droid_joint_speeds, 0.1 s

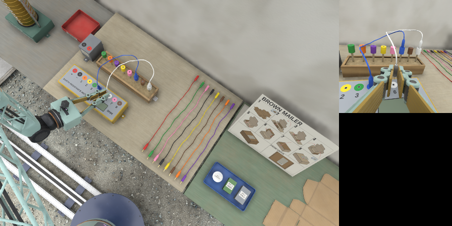R joints -60 59 128 -108 71 8, 618 410 125, 90 -23 -36, -25 -97 0, 11. Torso joints 155. Camera 419 0 1282, 26 8 -96, 58 -81 9

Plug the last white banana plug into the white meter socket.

[0.00, 0.02, 0.01, -0.01, 0.01, 0.03, 1.00, 0.000]
